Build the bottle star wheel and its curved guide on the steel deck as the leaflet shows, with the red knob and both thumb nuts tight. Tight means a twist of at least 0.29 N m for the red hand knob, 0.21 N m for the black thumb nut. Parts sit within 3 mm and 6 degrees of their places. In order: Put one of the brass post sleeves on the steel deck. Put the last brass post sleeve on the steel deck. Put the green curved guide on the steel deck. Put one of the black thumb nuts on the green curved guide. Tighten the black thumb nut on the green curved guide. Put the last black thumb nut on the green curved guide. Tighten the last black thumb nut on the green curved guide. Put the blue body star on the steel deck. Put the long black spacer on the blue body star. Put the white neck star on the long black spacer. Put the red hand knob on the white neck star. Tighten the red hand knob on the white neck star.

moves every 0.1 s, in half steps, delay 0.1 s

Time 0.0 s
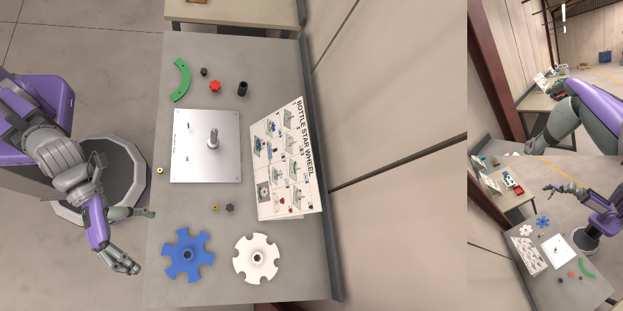C571 R468648250579557476490474404093t515490622i521603619m504605623r487605619l472601598e412643300

hold
B498496500
B494487500
R498500496 B489475500
B484463499
B480455499
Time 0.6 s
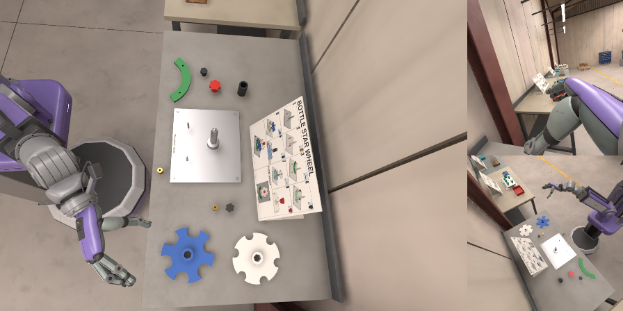C571 R465648242579557476490473404093t515490622i521603619m504605623r487605619l472601598e410643294

B478451500
B478452500
B479455499
B482461499
B487471500
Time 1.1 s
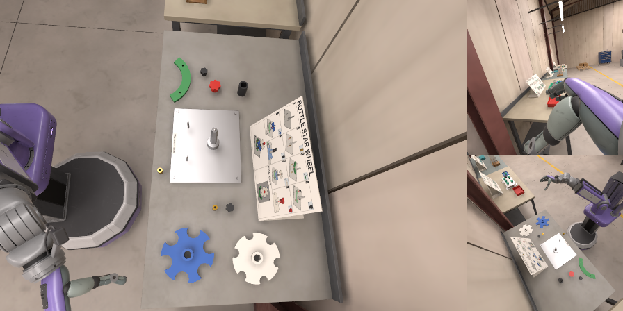C571 R456648214579557476490474404093t515490622i521603619m504605623r487605619l472602598e401643268

B493484500
hold
hold
hold
hold
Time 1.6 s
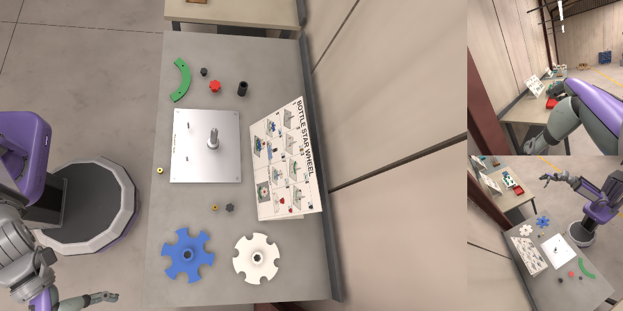C571 R454648209579557476490474404093t515490622i521603619m504605623r487605619l472602598e398643259

hold
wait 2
Ri499500500m500496501r500499500
Ri497500500m500479500r500485503l500495503
Ri496500500m501449487r500456498l502473507
Ri495500500m502442471r503435474l506447497
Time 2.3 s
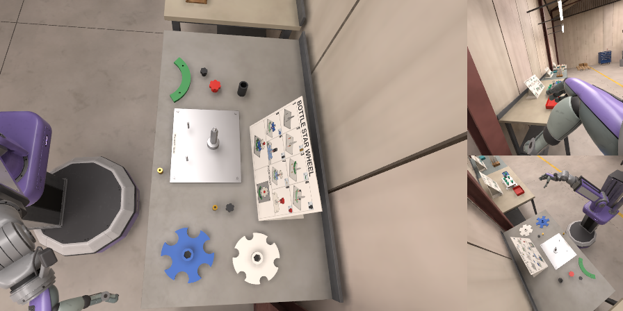C571 R454648208579557476490474404093t515490622i519603619m504592624r487597621l472599600e398643259

Rm502457470r504444459l509441476
Rr503470466l507460470
Rm501494492r502491479l504483476
Rm500496492r500498495l502495491
R501502501t500501500i500499500r500499495l502497493
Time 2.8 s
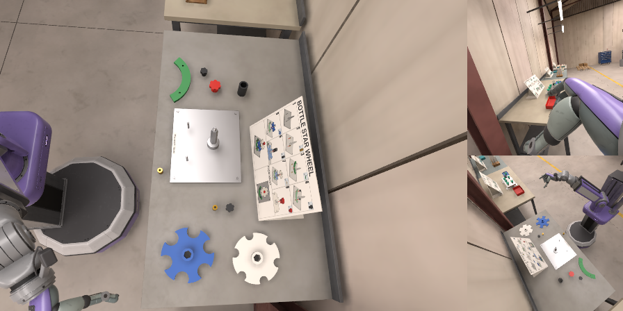C571 R454648208579557476490474404066t515490622i515603619m506539593r491532582l480535576e398643259

R515516510504500501500t500505500i500496501l502498495
R531536519509498505500t500508500i500493502
R547554531512498508500t500510500i500491503
R555564541515498508500t500511500
R558570546515498510500t500511500i500494501
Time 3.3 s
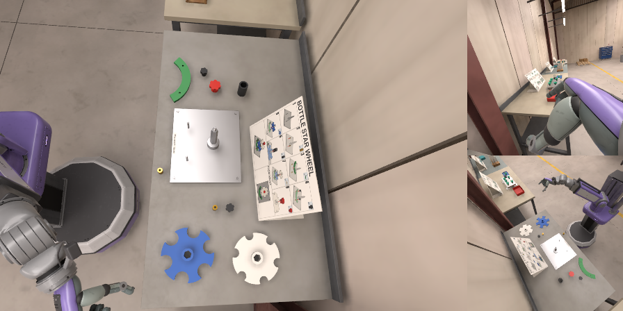C571 R461657214577561480491480402052t515499622i515595621m506536587r491532579l481532571e403646261

R557572551516498512500t500511500i500494501
R554572554513498512500t500510500i500492501
R551572557513500512500t500507500i500492501
R549574560513500512500i500492501
R546572560511498512500t500501500i500486500m500499499r500499498l501500499
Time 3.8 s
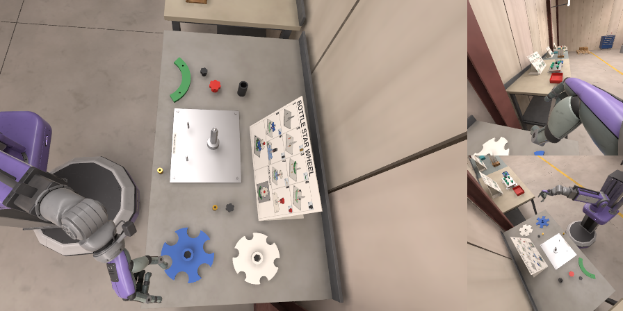C571 R476677228570571489493492401032t515514622i516585623m506536587r491532579l481532571e418655269

R543572563509498514500t500493500i500497500m501500500r500500499l501500500
R541572566509498514500t500496500m500500501
R538572566508498512500t500501500m500500501
R535574569508498512500
R532572569505500512500t500505499i500495500m500500499
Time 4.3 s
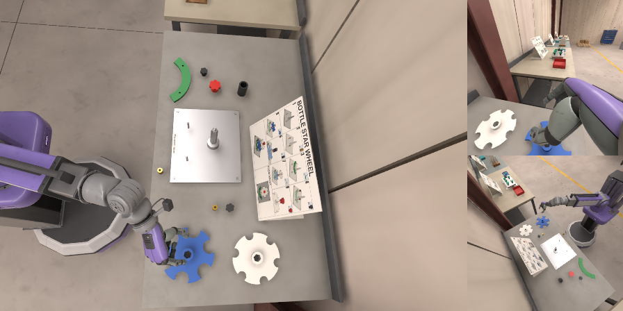C571 R487698246562579495495499400031t515512622i516580623m506536587r491532578l482532570e430667281

R530572572505500512500t500502500i499500500
R528574573505498512500t500501500
R525576571503498511500
R524576569501498511500i500501500m500500501
R521576570501498511500
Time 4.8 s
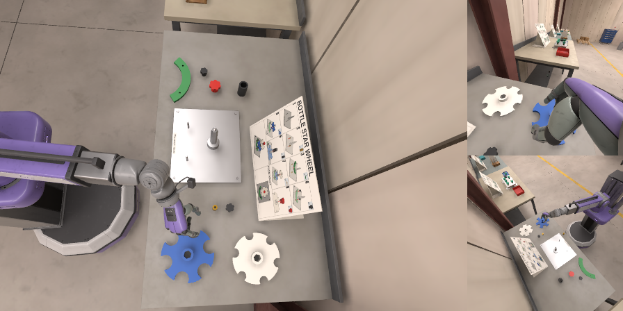C571 R495718265553585498495501400028t515515622i515580623m506536586r491532578l482532570e441680295

R518574564501498511500
R516572557502498510500
R515566546502498507500
R515556535500498506500
R512544519
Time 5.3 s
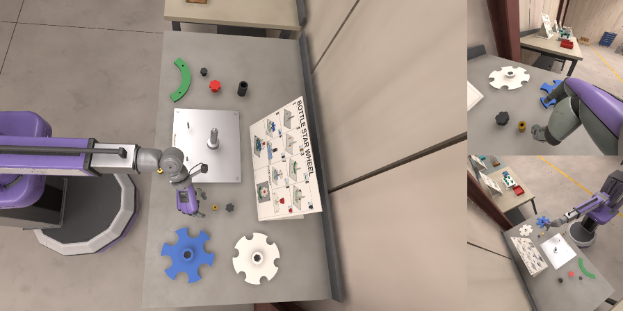C571 R500738281546589498496500400028t515515622i515580623m506536587r491532578l482532570e449694309

R510534509
R504518504
hold
R499498499
hold
hold
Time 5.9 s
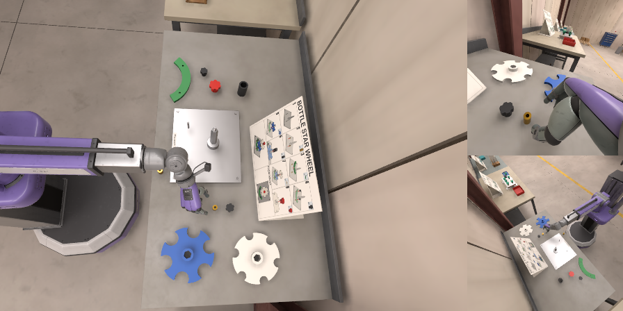C571 R502744283545589499496500400028t515515622i515580623m506536587r491532578l482532570e452700311

hold
R497496497
hold
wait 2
R511518497
R524538494499500501500
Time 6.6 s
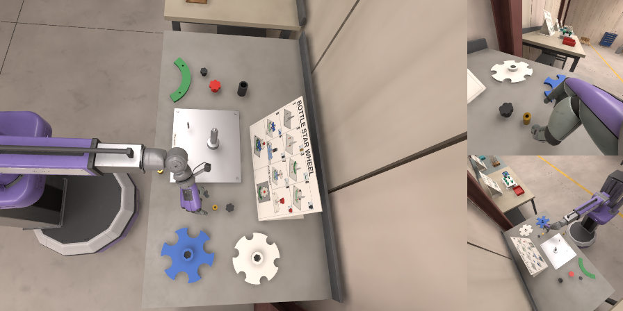C571 R502744283545589499497500400028t515515622i515580623m506536587r491532578l482532570e451700311

R529550491
R527548494
R521540497
R515528498
R507514498
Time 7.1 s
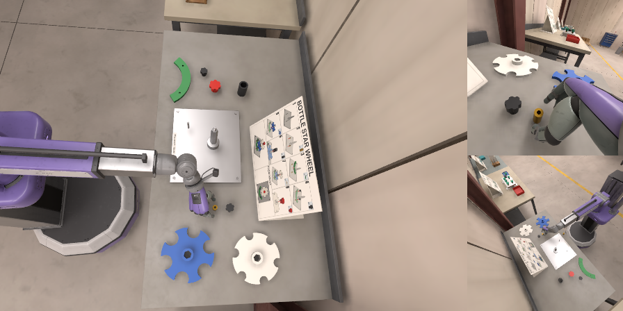C571 R509756282544590498496500400028t515515622i515580623m506536587r491532578l482532570e459710310

hold
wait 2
Rt500501500i500498500
Rt500504500i500494500
Rt500508500i500491500
Rt500510500i500489500
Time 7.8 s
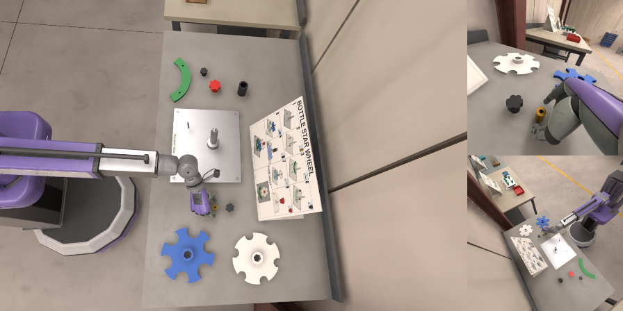C571 R509758282544590498497500400024t515517622i515576623m506536587r491532578l482532570e460712310

Rt500508500i501489500
Rt500506500i501489499
Rt500507500i501490499
Rt500509500i500496500
Rt500506500
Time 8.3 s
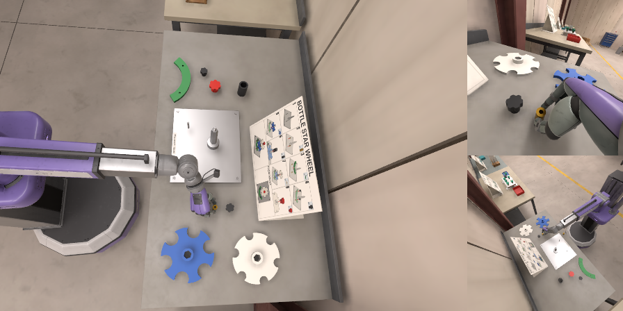C571 R509758281544590498496500400005t515528622i516560622m506536587r491532578l482532570e460712310

Rt500504498i500495499m500500498r500499498l501500499
Rt501507496i502489497m500498496r500499496l501499497
Ri502488497m500498496l502499496
Rt501510497i502488497m500498496r500499496l502500496
Rt501511497i501490497m500498496r500499496l502500496
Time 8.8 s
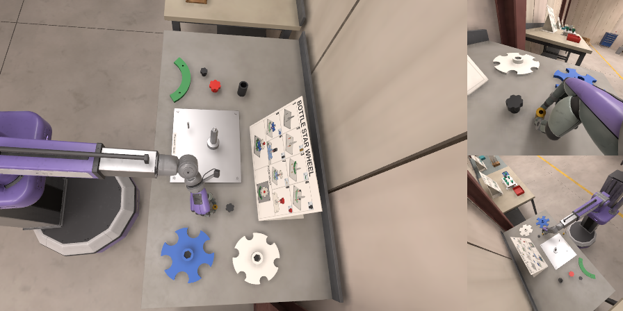C571 R509758281544590498496500400002t515529622i517559622m506534583r491531575l482531567e460712310

Rm500498496r500499496l501500496
Ri501492498m500499496r500499496l501499496
Rm500499496r500499496l501499496
R499496499m501499496r500499496l501500496
R496476502m501499496r500499496
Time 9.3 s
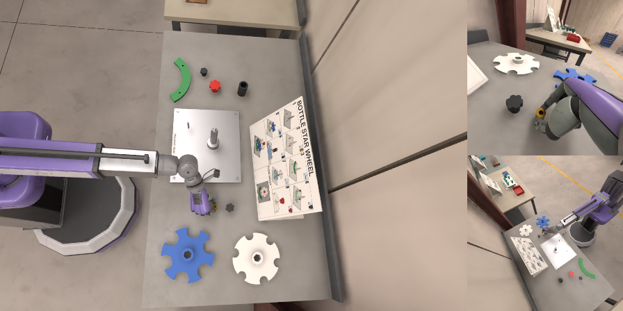C571 R509758281544590498497500400001t515529622i516558621m506532577r491529570l484530560e460712310

R492456509m500499496r500500496
R479446530r500500496l500501499
R466446553500498500500m500500497r500500496
R456452571500496500500
R451458576
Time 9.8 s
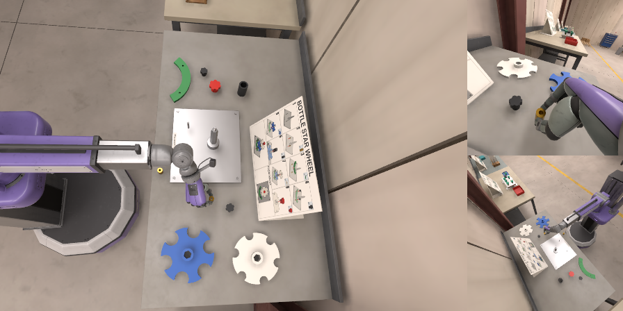C571 R504746290544590498497500400001t515529622i516558621m507531572r492529566l483531557e455703315

R448464579501498499500t502512497m500501498r500500497
R448468582501496499500
R447472584
R448474582501496501500
R451476579
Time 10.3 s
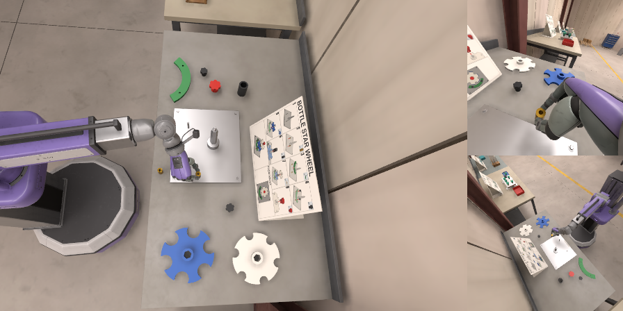C571 R490737312545589500500500400001t515529622i516558621m507532570r492529565l483531556e441696332

R453482574500498500500
R461490562500498500500
R467498549
R481510531503498500500
R490520515
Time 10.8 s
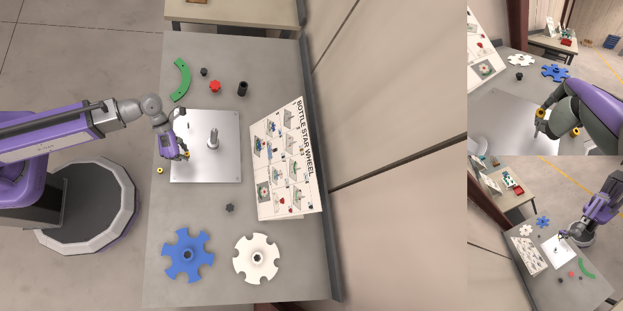C571 R480735329545589500502499400001t515529622i516558621m507532570r492529565l483531556e431693346

R496514502
R499504499
hold
hold
R499508499504498498500
R500518497505498497500
